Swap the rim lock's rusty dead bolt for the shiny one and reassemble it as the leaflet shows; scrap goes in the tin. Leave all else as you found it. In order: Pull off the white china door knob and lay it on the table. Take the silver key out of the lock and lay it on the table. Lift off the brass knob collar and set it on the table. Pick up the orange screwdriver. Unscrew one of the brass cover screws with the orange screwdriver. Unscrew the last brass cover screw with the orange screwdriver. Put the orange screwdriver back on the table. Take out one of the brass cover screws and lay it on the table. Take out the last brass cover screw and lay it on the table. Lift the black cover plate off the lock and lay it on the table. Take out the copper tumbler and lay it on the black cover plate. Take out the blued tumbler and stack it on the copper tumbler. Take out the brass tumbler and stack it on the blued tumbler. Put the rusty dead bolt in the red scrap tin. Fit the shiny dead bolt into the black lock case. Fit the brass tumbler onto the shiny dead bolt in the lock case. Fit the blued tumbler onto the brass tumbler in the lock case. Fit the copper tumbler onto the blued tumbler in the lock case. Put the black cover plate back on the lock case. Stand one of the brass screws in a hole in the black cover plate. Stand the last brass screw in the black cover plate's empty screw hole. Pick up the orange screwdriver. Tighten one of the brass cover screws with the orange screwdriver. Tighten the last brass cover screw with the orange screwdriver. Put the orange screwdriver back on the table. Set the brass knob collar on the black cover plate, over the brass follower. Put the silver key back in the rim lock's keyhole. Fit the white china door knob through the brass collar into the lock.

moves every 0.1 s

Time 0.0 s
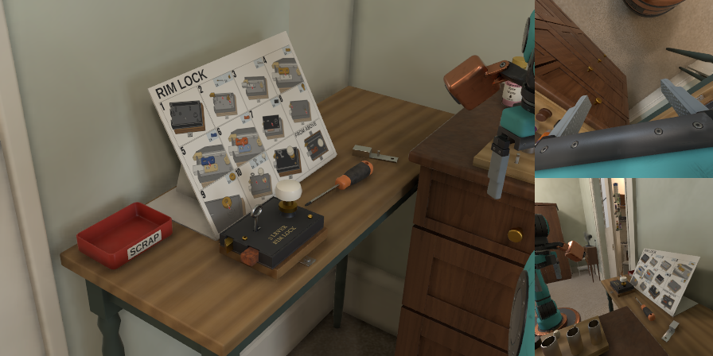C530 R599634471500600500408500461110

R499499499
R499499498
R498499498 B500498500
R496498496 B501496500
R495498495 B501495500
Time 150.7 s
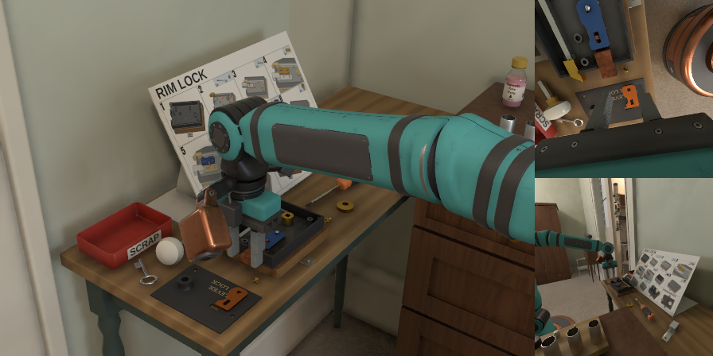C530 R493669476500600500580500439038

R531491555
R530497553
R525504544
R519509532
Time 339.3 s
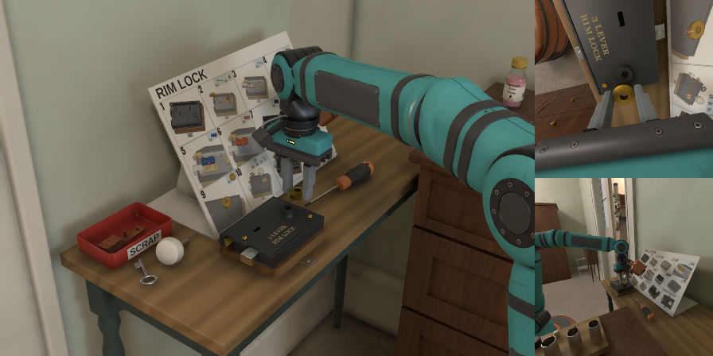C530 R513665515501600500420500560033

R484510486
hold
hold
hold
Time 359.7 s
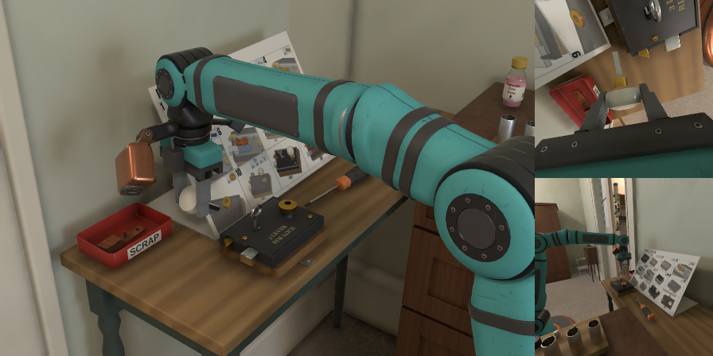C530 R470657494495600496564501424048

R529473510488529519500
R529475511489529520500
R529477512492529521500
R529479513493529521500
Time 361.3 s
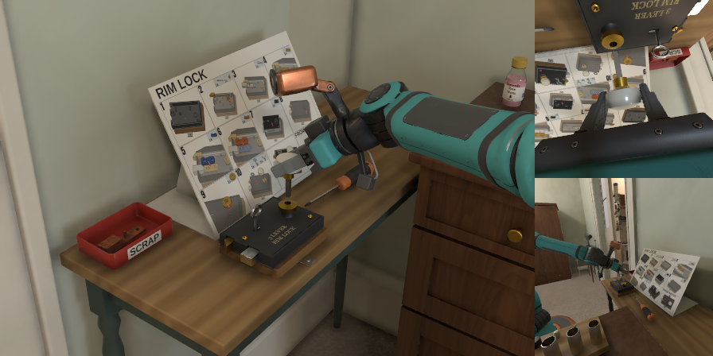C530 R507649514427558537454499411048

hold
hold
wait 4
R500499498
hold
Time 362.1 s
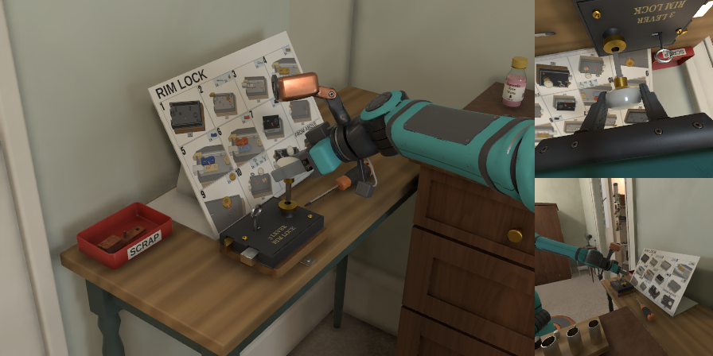C530 R507651514427557538453499412048

hold
R500498499
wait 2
R500503499
R500507498
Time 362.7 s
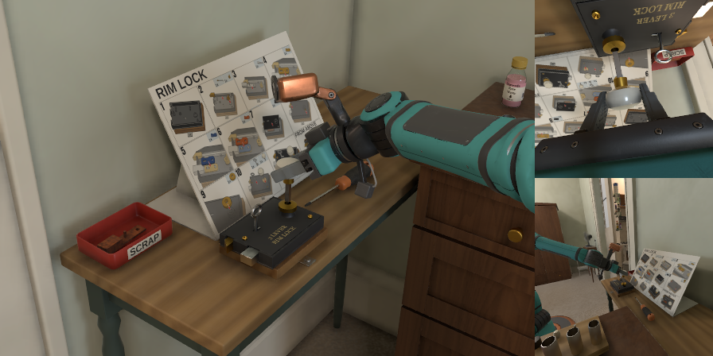C530 R507651514427557538453499412048

R500508498
hold
R500501499
hold
hold
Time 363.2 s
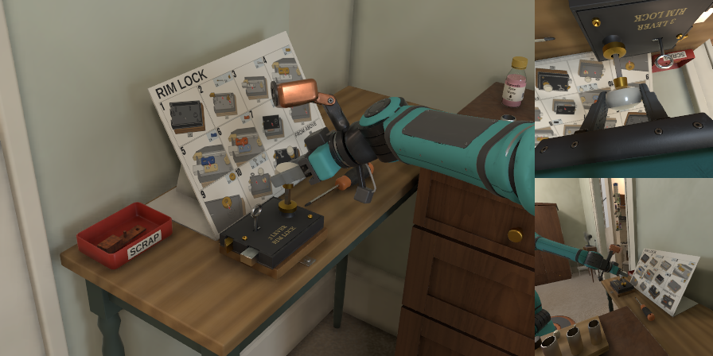C530 R507653514427557538453499412048

R500503499
R501507500
R501508500
hold
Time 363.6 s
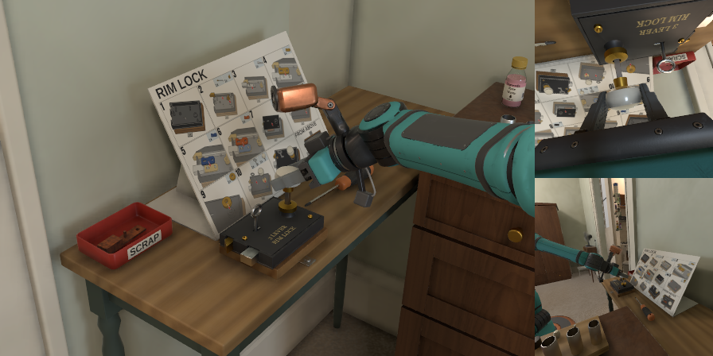C530 R507655514427557538453499412048

hold
hold
hold
R500503499
R500507499
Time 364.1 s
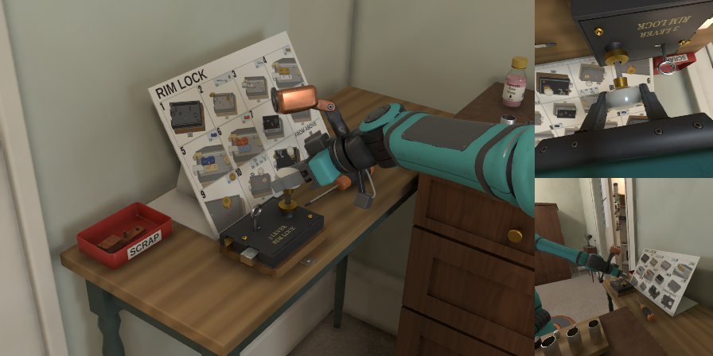C530 R507656514427557538453499412048

R500510498
R500510498
R500507498
hold
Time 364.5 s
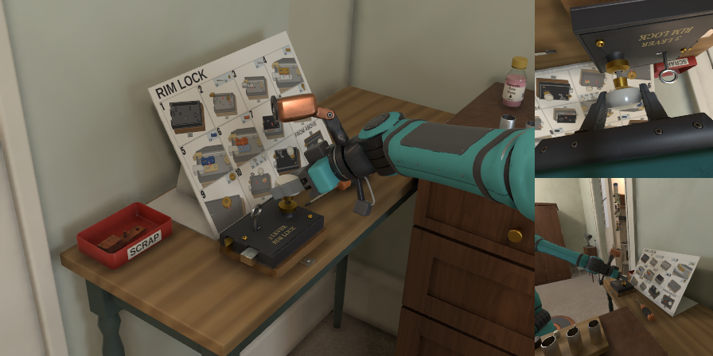C530 R507660514427557538453499412048

hold
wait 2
R501503499
R501507499
hold
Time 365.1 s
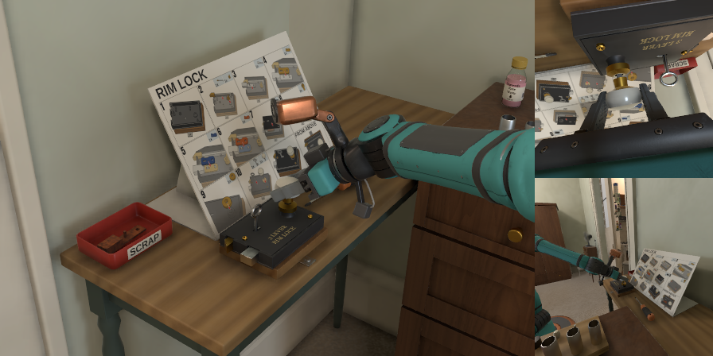C530 R507661514427557538453499412048

R500504500500500500516
hold
hold
R500499499
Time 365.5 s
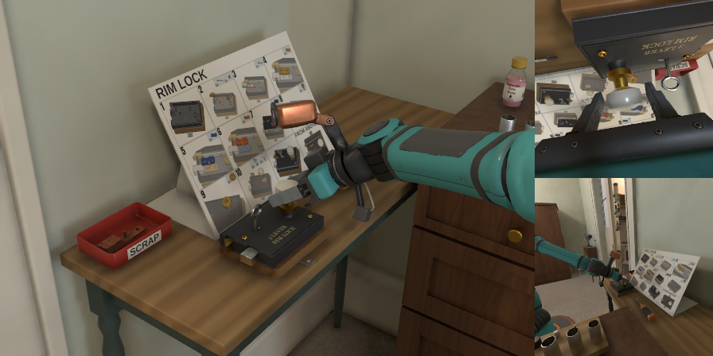C530 R507662514427557538453499412064

R502497498
R508492494
R516486490
R523481487
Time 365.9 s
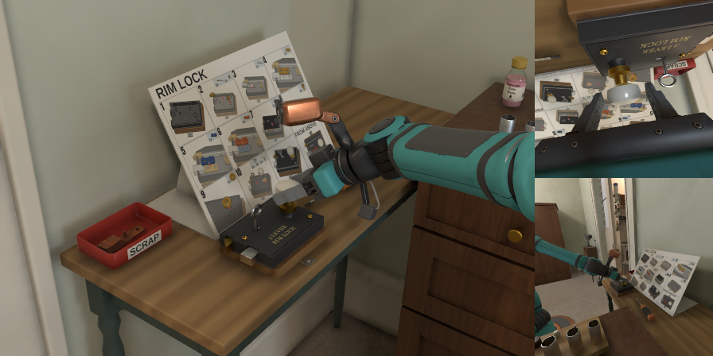C530 R510660512427557538453499412064

R526479485
R527478485
R525478485500500500506
R522476486
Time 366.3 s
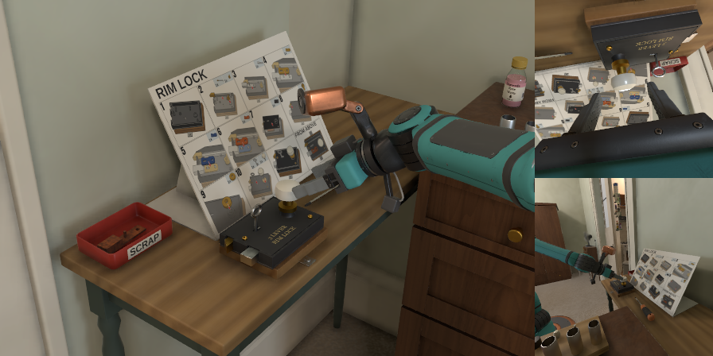C530 R519653508427557538453499412070

R518474486
R514473488
R511474489
R506482493
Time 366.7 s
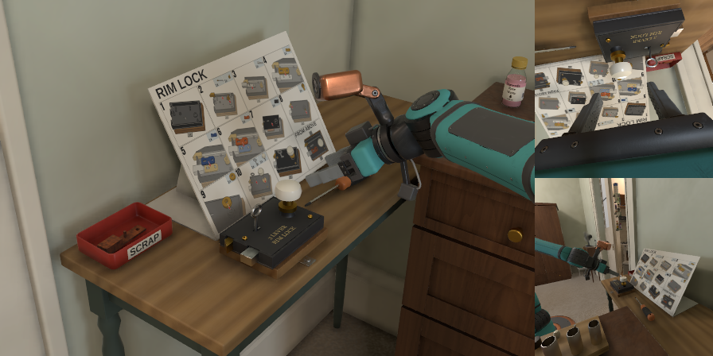C530 R523645504427557538453499412070

hold
R501496498
hold
hold
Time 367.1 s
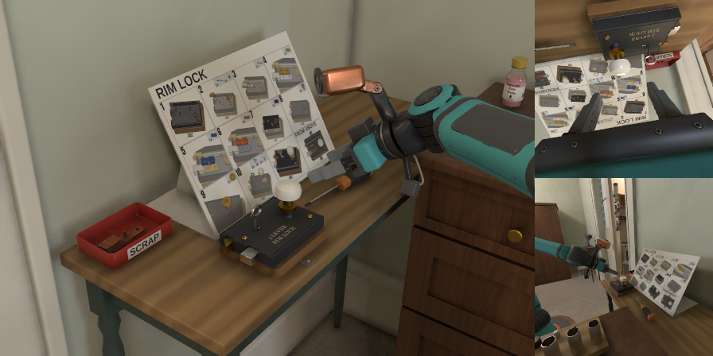C530 R524644504427557538453499412070

hold
hold
hold
hold
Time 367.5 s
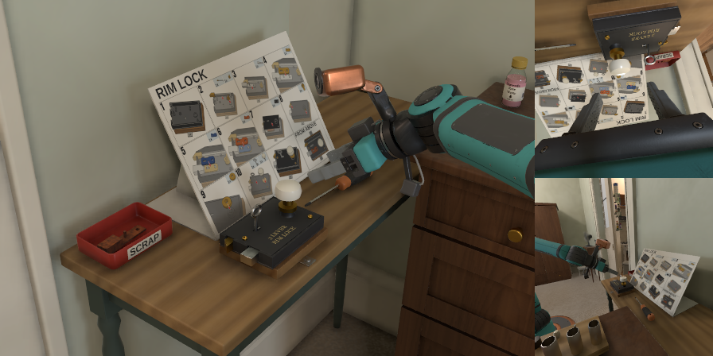C530 R524644504427557538453499412070

hold
hold
hold
hold
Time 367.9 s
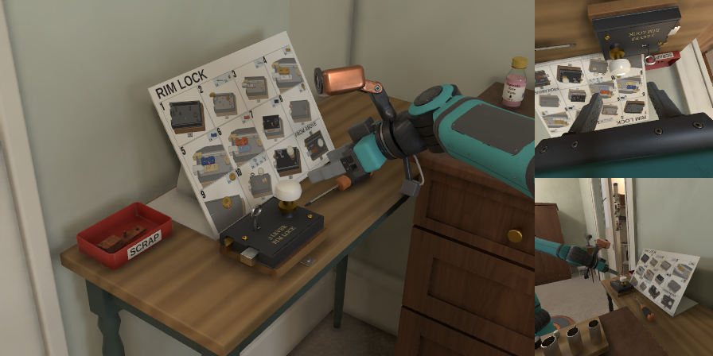C530 R524644504427557538453499412070

done
